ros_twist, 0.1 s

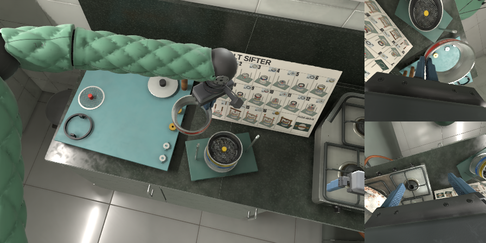R 549 -424 304, 0 0 -100, 0 100 0, 110. L 726 13 282, -4 4 -100, -69 72 6, 6. Camera 333 3 1088, 37 9 -93, 24 -97 0

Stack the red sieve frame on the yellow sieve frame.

right_twist: {linear: {x: 0.000, y: 0.000, z: 0.000}, angular: {x: 0.00, y: 0.00, z: 0.00}}
right_gripper: {position: 0.110}
left_twist: {linear: {x: -0.047, y: -0.233, z: 0.004}, angular: {x: 0.04, y: 0.04, z: 0.20}}
left_gripper: {position: 0.000}
